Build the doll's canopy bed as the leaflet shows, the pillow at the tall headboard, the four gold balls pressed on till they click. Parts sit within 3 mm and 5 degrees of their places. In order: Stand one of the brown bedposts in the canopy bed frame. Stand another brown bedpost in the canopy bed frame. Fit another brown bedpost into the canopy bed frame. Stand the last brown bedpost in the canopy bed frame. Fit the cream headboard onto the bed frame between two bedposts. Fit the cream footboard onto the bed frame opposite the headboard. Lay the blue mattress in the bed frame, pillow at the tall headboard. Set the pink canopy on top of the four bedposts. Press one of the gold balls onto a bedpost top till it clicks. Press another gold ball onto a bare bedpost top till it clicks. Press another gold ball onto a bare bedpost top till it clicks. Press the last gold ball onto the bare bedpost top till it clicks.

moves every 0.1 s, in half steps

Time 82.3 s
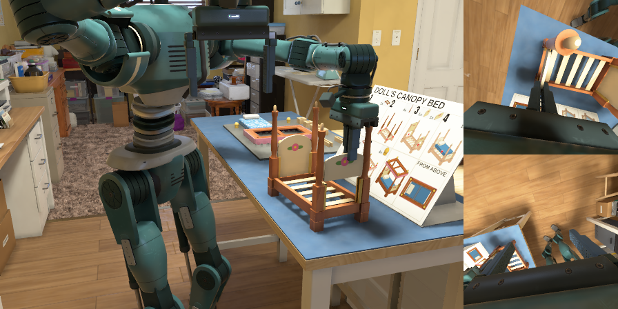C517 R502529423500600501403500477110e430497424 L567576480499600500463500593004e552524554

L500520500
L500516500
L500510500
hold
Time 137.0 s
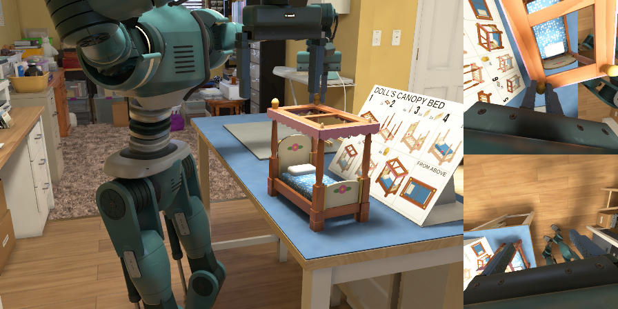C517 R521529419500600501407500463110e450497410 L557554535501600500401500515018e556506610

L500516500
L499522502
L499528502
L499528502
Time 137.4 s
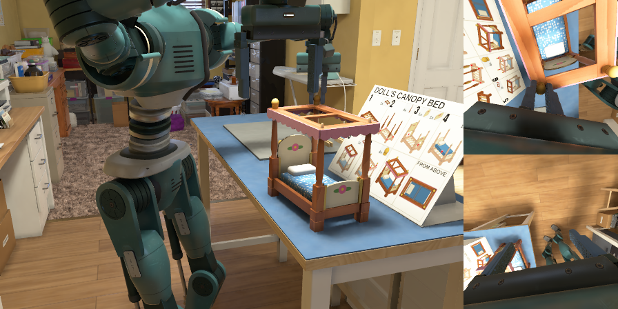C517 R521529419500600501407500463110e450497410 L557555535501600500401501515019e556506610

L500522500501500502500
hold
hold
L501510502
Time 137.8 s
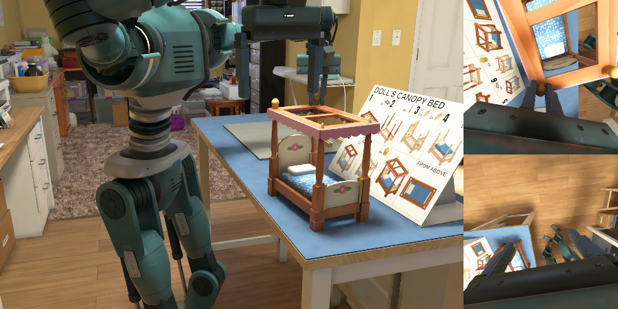C517 R521529419500600501407500463110e450497410 L557556535501600500401500515018e556507610

L501504502
L502498501
L500494500
L500492500
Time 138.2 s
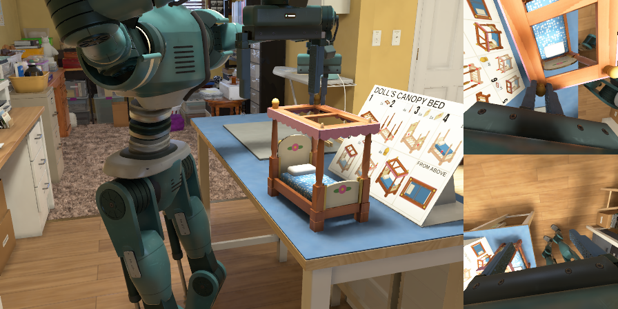C517 R521529419500600501407500463110e450497410 L557555535500600500401500515018e556507610

hold
hold
hold
L499504502
L499508502500500500514
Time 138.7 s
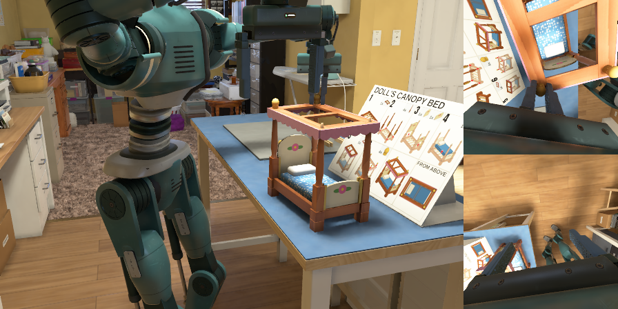C517 R521529419500600501407500463110e450497410 L557555535500600500401500515018e556507610

hold
L500502500
hold
L500494500
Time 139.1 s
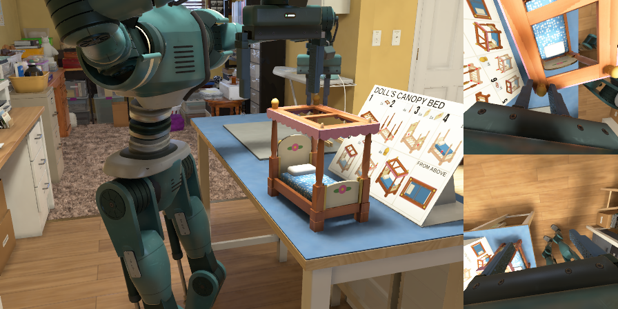C517 R521529419500600501407500463110e450497410 L557556535500600500401500515032e556507610

L499464502
L497434510
L494438546500506500500
L488464584500514500506e471490579
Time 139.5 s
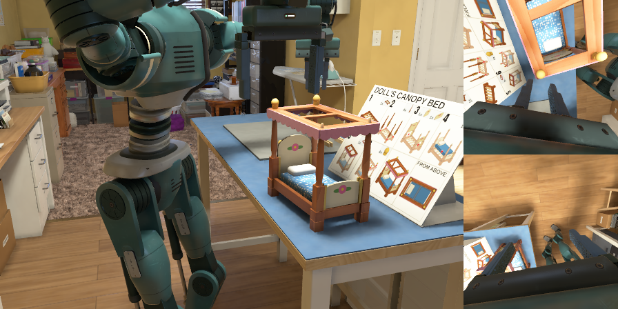C517 R521530419500600501407500463110e450497410 L557545542500600500402500518032e555503614

L485492604500518500500e459504599
L485512606500518500500e451516599
L487536598502518501500e446526595
L488554592501518502500
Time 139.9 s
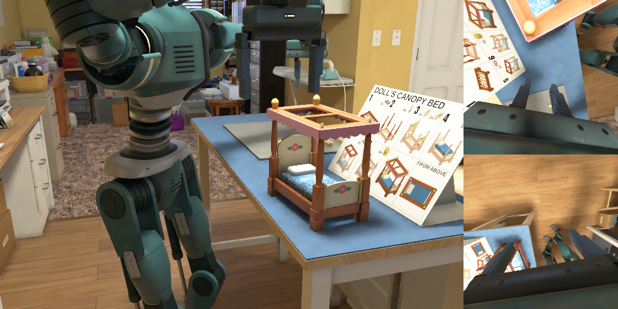C517 R521530419500600501407500463110e450497410 L554549563501600500405501531038e545506635

L487564590501516502500
L487566588502516501500
L487566588500516500500
L488564586500516500500
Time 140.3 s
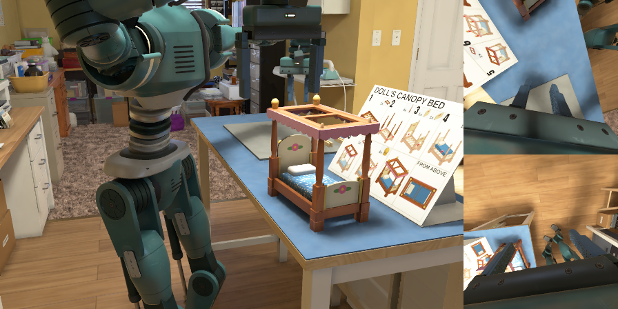C517 R521529419500600501407500463110e450497410 L551563582500600500409500542038e530513651

L487566588500516500500
L488566586502518501500
L488564586502518501500
L488564586500516500500
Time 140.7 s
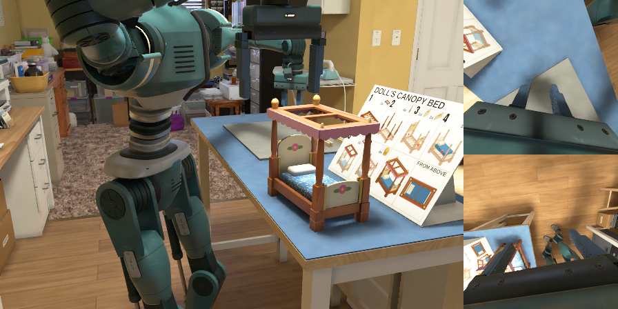C517 R521529419500600501407500463110e450497410 L549577601500600500415500553038e511515662

L487566588500516500500
L487564588500518500500
L488564586500518500500e439492513
L488564586500516500500e446494509
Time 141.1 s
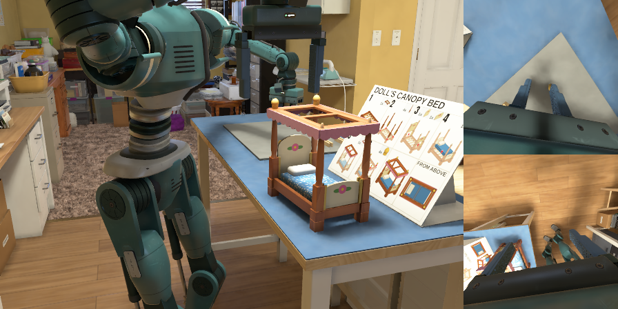C517 R521529419500600501407500463110e450497410 L547591619500600500423500564038e495513667

L488566586500516500500e457494505
L489562582502516501500
L493536552
L497512520501504498500
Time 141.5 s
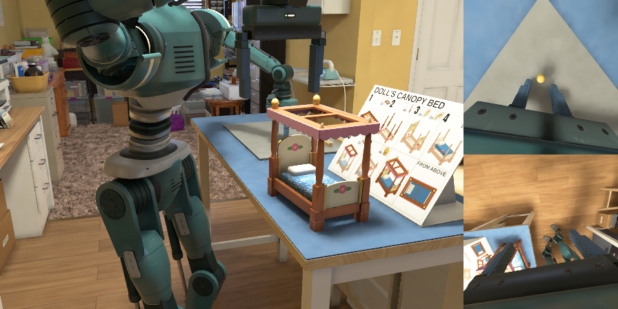C517 R521529419500600501407500463110e450497410 L545601632499600500428499570038e489512668

hold
hold
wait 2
L501500498
L501500496
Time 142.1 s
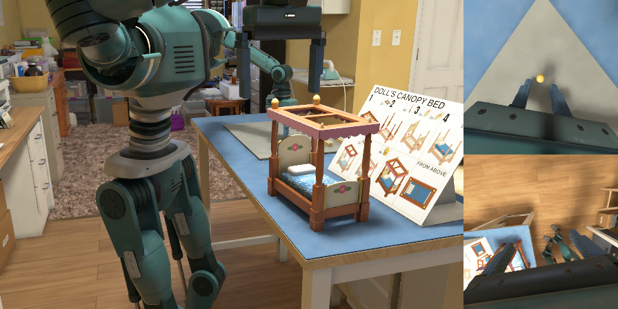C517 R521529419500600501407500463110e450497410 L545601633500600500429500570038e488512668

hold
hold
hold
L499522502499500502500
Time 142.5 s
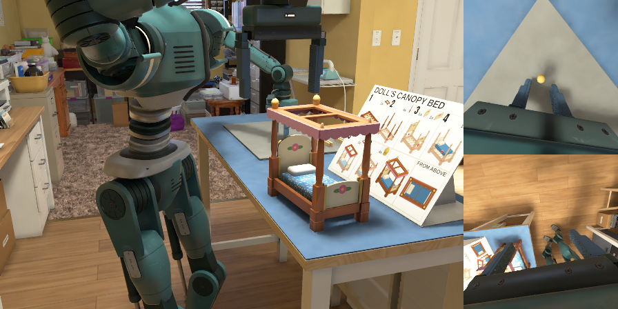C517 R521529419500600501407500463110e450497410 L545602632500600500429500570038e488512668

L499544502
L499554502
L500548500
L499528502
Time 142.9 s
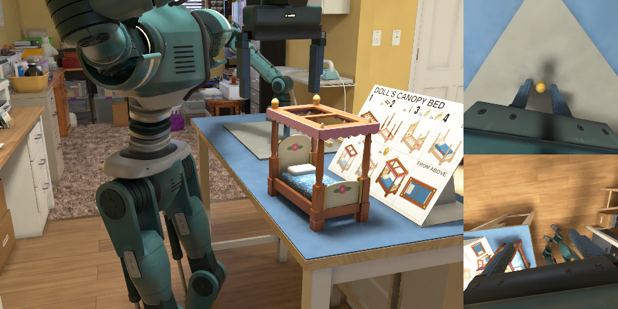C517 R521529419500600501407500463110e450497410 L545612633499600500429499570038e495513667

L500510500
hold
L500500500500500500462
hold
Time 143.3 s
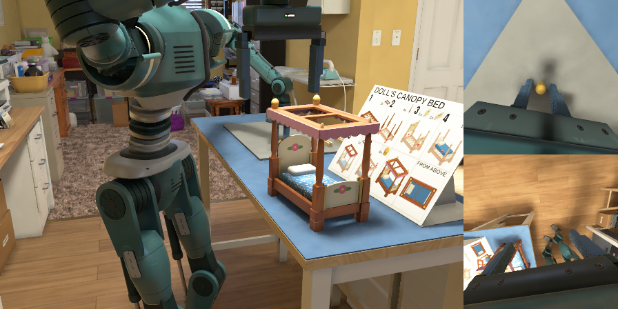C517 R521529419500600501407500463110e450497410 L545613633499600500429500570030e496513667

hold
hold
hold
hold
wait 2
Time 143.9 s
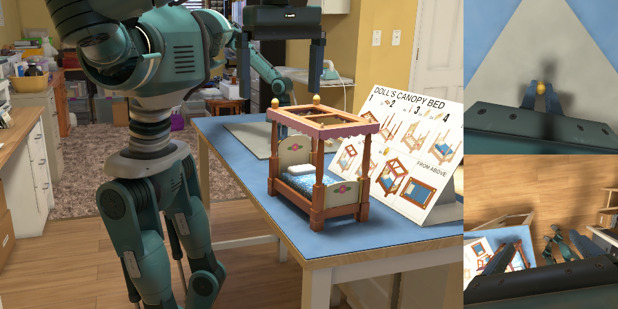C517 R521529419500600501407500463110e450497410 L545612633499600500429500570018e496513667

L502462492
L507428481e467496506
L515426452e494506500
L525442422500502500500
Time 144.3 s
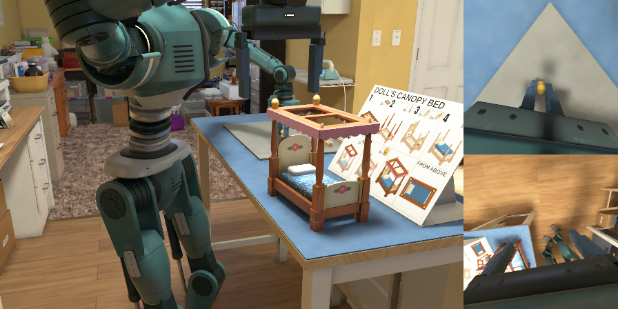C517 R521529419500600501407500463110e450497410 L547600626500600500429500570018e492513667

L531450407
L534450403500504500500
L532450403
L530450402498504499500
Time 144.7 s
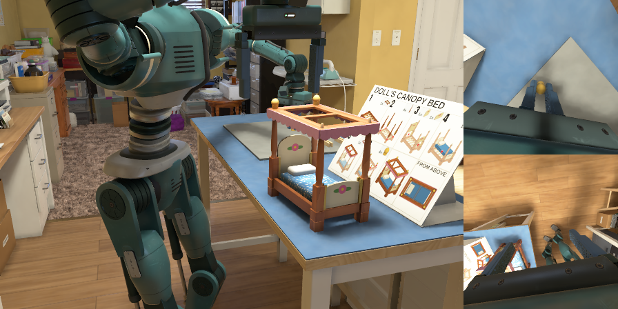C517 R521529419500600501407500463110e450497410 L553589605500600500431500572018e507515664

L531450405
L531450405500502500500
L531450405500502500500
L531452407500504500500e588490440
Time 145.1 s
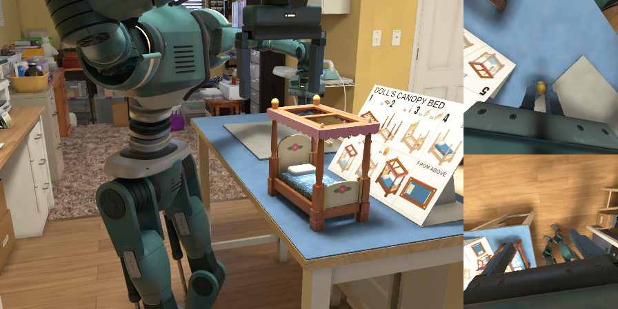C517 R521529419500600500407500463110e450497410 L560578585500600500432500573018e526517654

L529452406e586486434
L531450405500502500500e578482425
L531450405500502500500
L531450405500504500500
